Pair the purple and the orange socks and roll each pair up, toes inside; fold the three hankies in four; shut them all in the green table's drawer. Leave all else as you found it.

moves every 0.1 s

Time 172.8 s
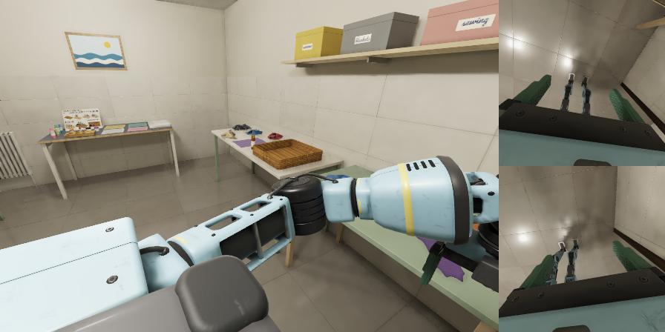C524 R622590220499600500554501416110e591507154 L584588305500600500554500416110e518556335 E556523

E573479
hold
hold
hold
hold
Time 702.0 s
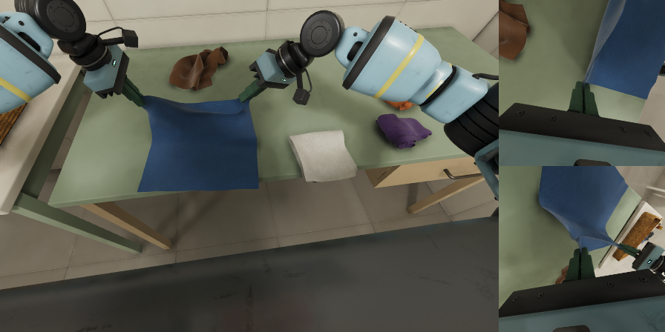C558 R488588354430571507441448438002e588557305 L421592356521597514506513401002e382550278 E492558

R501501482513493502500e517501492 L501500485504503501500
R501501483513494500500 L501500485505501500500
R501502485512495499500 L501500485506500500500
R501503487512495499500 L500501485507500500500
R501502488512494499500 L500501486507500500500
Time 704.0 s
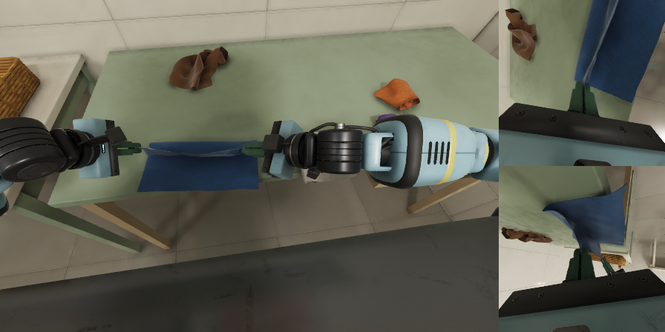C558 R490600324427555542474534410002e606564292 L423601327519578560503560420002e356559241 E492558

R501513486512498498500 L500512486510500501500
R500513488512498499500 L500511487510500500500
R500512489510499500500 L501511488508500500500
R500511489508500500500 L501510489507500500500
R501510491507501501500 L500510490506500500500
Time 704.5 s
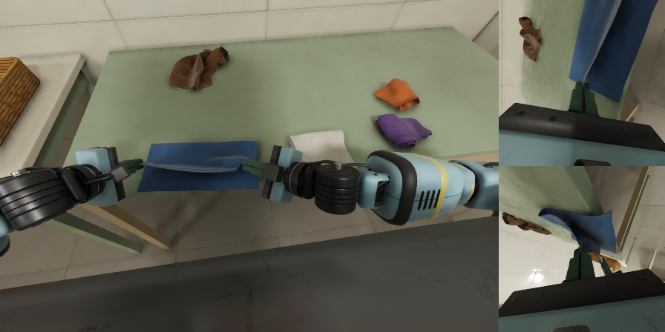C558 R490607317427546550478554419002e607574286 L423608319518567572503573432002e354562231 E492558

R501511491507501501500 L500510491506500500500
R500511492507500501500 L500510492506500500500
R500510493507500500500 L500508493506500500500
R500510494506501500500 L500507494506500500500
R500509495505501501500 L500506495506500500500
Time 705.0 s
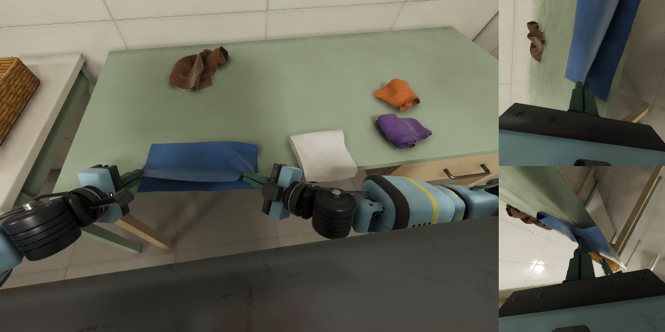C558 R490613312427539556477563426002e607583280 L423612315519558579502580440002e353564226 E492558

R500509496504500501500 L500506496506499501500
R501508497504500500500 L500505497506500501500
R500505498 L500502499504500500500
hold
R500501500 L500500500
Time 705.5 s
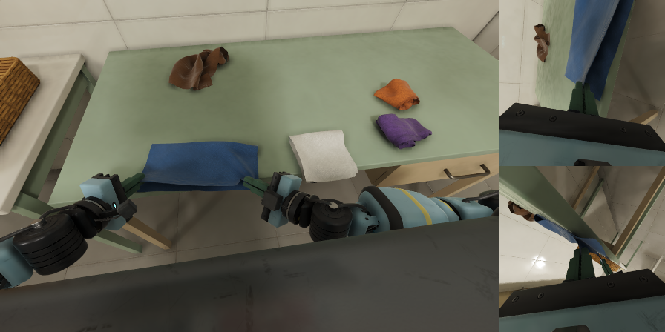C558 R490616311427535558476567429002e607586277 L423614314518552584502585447002e354566223 E492558

hold
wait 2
R500501500500500500511 L500500500500500500510
L500499500500500500509
hold
hold
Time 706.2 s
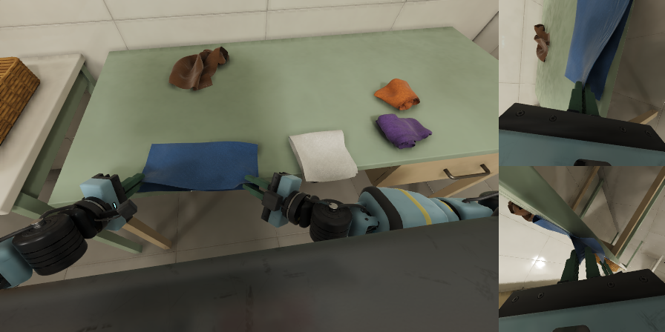C558 R491616311427535558476567429013e607586276 L423614314518552583502585447010e354566223 E492558

hold
hold
R500499500500500500513 L500500500500500500511
L500499500
R501500500500500500507
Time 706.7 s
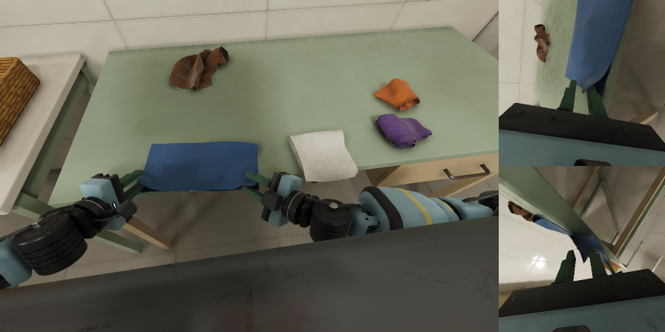C558 R491616311427535558476567429027e607586277 L423614314518552583502585447022e354566223 E492558

R502500499 L500498499
R503499497 L499498496
R506497495 L499497493
R508496493 L499497490
R510495492500500500503 L498497487
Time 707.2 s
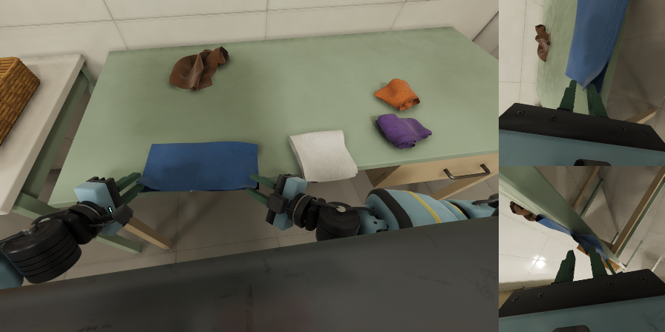C558 R493615308427536558476567429030e609585275 L423612310518552584502585447022e353565221 E492558

R512494491 L497498485
R514493489 L497497483
R512494490 L498497485
R507497495 L499498492
hold
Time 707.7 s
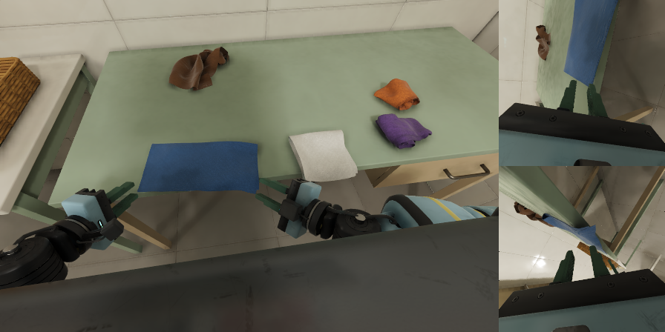C558 R499612304427536558476567429030e615582271 L422611304518552584502585447022e351560216 E492558

hold
hold
R502501497496504506500 L501493503495500500503
R504503495492508512500 L502486507489500500505
R505504494490510514500 L504482509487500500500
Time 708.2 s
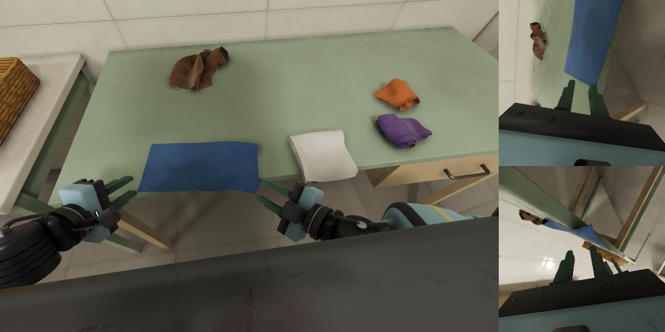C558 R500613303428532561464558427030e615584267 L422607306518560578502579439027e351559219 E492558

R505504494490509514500 L506484508487500499500
R505503494490509514500 L507485508487500499500
R505503495490510514500 L508487508487500500500e503497526
R504503496490510514500 L510488509487501500500
R504504498491510514500 L510491509487500499503
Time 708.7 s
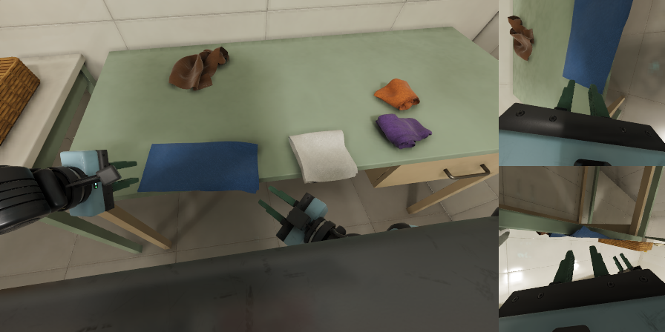C558 R502615300432527568441534427030e616591257 L426601310518575563503564423027e353558231 E492558

R504503499491509514500 L510494509486500499500
R503503499490509513503 L511496509487500500500
R503503499491508513500 L513497511490501500500
R502502500492506514500 L514499512492500499500
R502502500492505514500 L516500513493500499500
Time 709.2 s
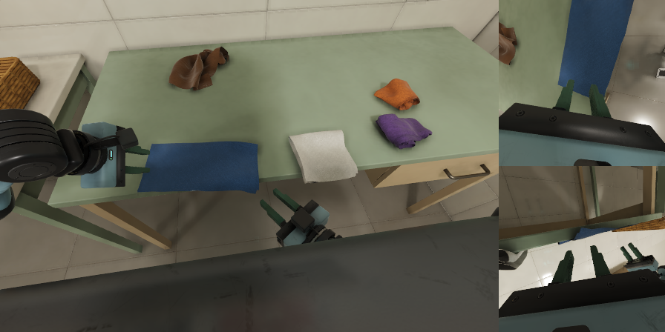C558 R504616300436523574425505434033e614596249 L432598316520587546503546411030e359559247 E492558

R502502500492505514500 L518500515494500499503
R502503500492505514500 L520500516494500499500
R502503500491505514503 L521500516493500499500
R502502500491505514500 L523500517493500499500
R502502500492505514500 L524500517494500499500
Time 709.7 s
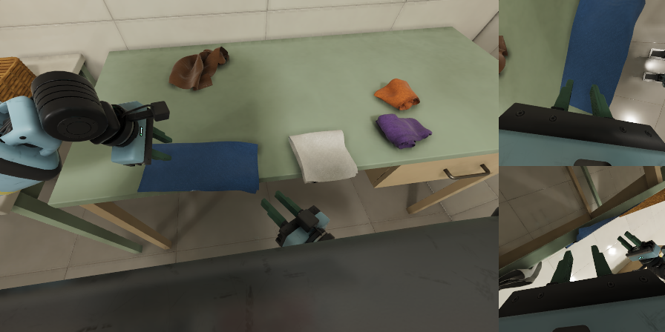C558 R505618300439518577422472444036e613598243 L444598325522592534504534406033e369562262 E492558

R501502500492505514500 L525500516494501499500
R501502501492505513503 L524500515493501499503
R502502501492505513500 L524500514493500500500
R502501500491506514500 L525500512494500500500
R502501500491505514500 L524500510494500499500
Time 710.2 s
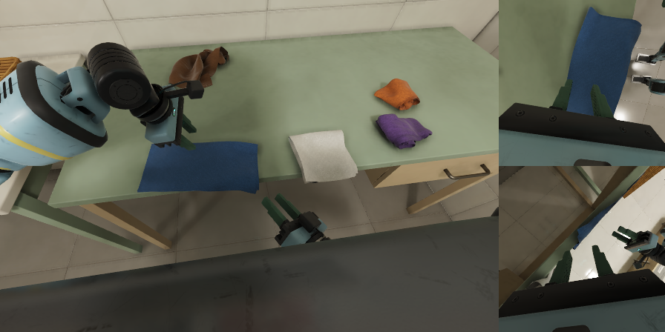C558 R505618300443516580428445459039e611602236 L458598332523595522503522402036e383562275 E492558

R502501501492505514504 L522500508494500499500
R501502501491504514500 L521501507495500499500
R501502500491504515503 L521502506496500499500
R501501501491503515500 L521502506497500500500e519497512
R501501501490503515503 L521503506497500500500e519497511
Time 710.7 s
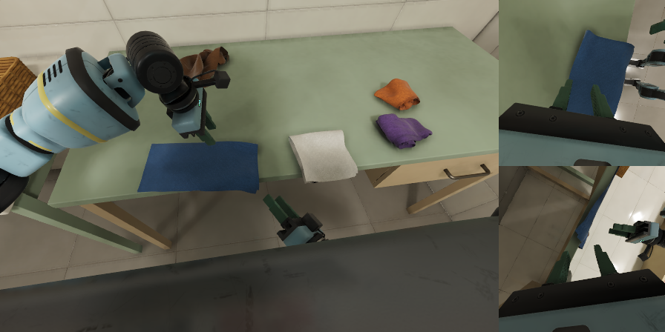C558 R506619300445514582441423474046e609604231 L468599336524596514503514401036e394562283 E492558

R501501501490503515500 L520504506497500499500e519499509
R501501501490503515503 L520507505497500499500
R501502502490503515500e497502495 L520508505497500500500
R500502502490503515503 L520508505497500500500
R500501502490503515500 L520508505497500499500
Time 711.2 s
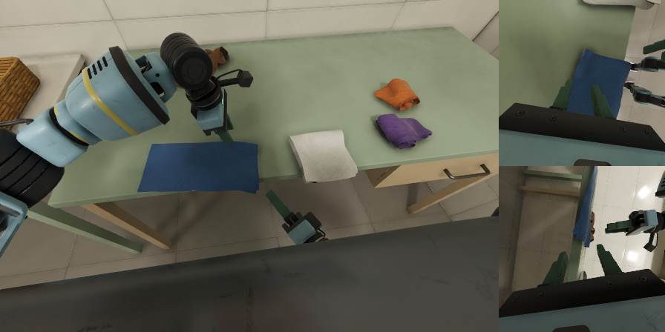C558 R506620301446515583467406495055e607605228 L480603339525597508503507400036e405562288 E492558

R501501502491503515500 L519509505497500499500
R501501502491503515500 L519510504497500499500
R501501502490503515505 L519511504497500500500
R500500503490503515500 L519511504497500500500
R500500503491503514500 L517510504497500500500
